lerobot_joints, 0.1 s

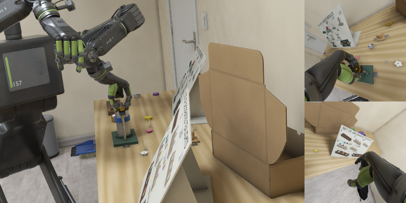R joints 108 17 -75 72 73 -91 38, 584 -60 351, -1 -10 -99, 97 22 -3, 39, tips 15 10 125, 15 83 125, 6 44 74, -10 41 66, -22 39 59. L joints 115 29 -118 113 96 -104 167, 409 200 141, 0 -1 -100, 1 -100 1, 24, tips 15 -26 124, 23 -65 126, 6 -66 125, -10 -40 66, -22 -40 59. Torso joints 390. Base. Camera 1622 -567 525, -77 58 -25, 62 78 -10
{"right_j1.pos": 108.1, "right_j2.pos": 17.5, "right_j3.pos": -75.2, "right_j4.pos": 72.5, "right_j5.pos": 72.9, "right_j6.pos": -91.3, "right_j7.pos": 38.4, "right_grip.pos": 40, "right_thumb_x.pos": 15.0, "right_thumb_y.pos": 9.7, "right_thumb_z.pos": 124.7, "right_index_x.pos": 14.9, "right_index_y.pos": 83.3, "right_index_z.pos": 125.4, "right_middle_x.pos": 6.2, "right_middle_y.pos": 43.8, "right_middle_z.pos": 74.1, "right_ring_x.pos": -9.8, "right_ring_y.pos": 40.6, "right_ring_z.pos": 65.9, "right_little_x.pos": -21.7, "right_little_y.pos": 39.5, "right_little_z.pos": 59.4, "left_j1.pos": 115.3, "left_j2.pos": 29.2, "left_j3.pos": -118.2, "left_j4.pos": 113.0, "left_j5.pos": 96.4, "left_j6.pos": -103.7, "left_j7.pos": 166.5, "left_grip.pos": 25, "left_thumb_x.pos": 14.9, "left_thumb_y.pos": -26.4, "left_thumb_z.pos": 124.2, "left_index_x.pos": 23.3, "left_index_y.pos": -65.1, "left_index_z.pos": 125.8, "left_middle_x.pos": 6.1, "left_middle_y.pos": -65.9, "left_middle_z.pos": 125.2, "left_ring_x.pos": -10.0, "left_ring_y.pos": -40.1, "left_ring_z.pos": 65.8, "left_little_x.pos": -21.7, "left_little_y.pos": -39.6, "left_little_z.pos": 59.2, "t1.pos": 389.7, "forward.pos": 0.0, "left.pos": 0.0, "turn_left.pos": 0.0}

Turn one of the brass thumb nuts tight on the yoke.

{"right_j1.pos": 108.1, "right_j2.pos": 17.5, "right_j3.pos": -75.2, "right_j4.pos": 72.5, "right_j5.pos": 72.9, "right_j6.pos": -91.3, "right_j7.pos": 38.4, "right_grip.pos": 41, "right_thumb_x.pos": 14.8, "right_thumb_y.pos": 9.6, "right_thumb_z.pos": 124.8, "right_index_x.pos": 15.0, "right_index_y.pos": 83.8, "right_index_z.pos": 125.4, "right_middle_x.pos": 6.3, "right_middle_y.pos": 43.9, "right_middle_z.pos": 74.2, "right_ring_x.pos": -9.8, "right_ring_y.pos": 40.5, "right_ring_z.pos": 65.7, "right_little_x.pos": -21.3, "right_little_y.pos": 39.4, "right_little_z.pos": 58.8, "left_j1.pos": 115.3, "left_j2.pos": 29.2, "left_j3.pos": -118.2, "left_j4.pos": 113.2, "left_j5.pos": 96.5, "left_j6.pos": -103.8, "left_j7.pos": 166.6, "left_grip.pos": 18, "left_thumb_x.pos": 14.9, "left_thumb_y.pos": -30.4, "left_thumb_z.pos": 124.2, "left_index_x.pos": 23.3, "left_index_y.pos": -64.1, "left_index_z.pos": 125.8, "left_middle_x.pos": 6.1, "left_middle_y.pos": -60.9, "left_middle_z.pos": 125.2, "left_ring_x.pos": -10.1, "left_ring_y.pos": -40.1, "left_ring_z.pos": 65.3, "left_little_x.pos": -21.5, "left_little_y.pos": -39.6, "left_little_z.pos": 59.3, "t1.pos": 389.7, "forward.pos": 0.0, "left.pos": 0.1, "turn_left.pos": 0.0}
